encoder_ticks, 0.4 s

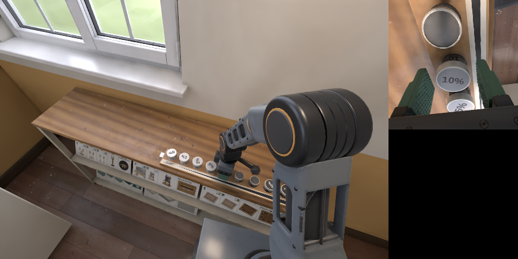R joints -26 26 127 0 27 -58, 382 155 52, 0 0 -100, -100 10 0, 58. Torso joints 455. Base. Camera 14 186 718, 62 16 -77, 25 -97 0
1754,2349,3487,2043,2355,1385,58,455,0,0,2048

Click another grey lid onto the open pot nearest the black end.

1776,2318,3485,2053,2385,1415,58,455,0,0,2048
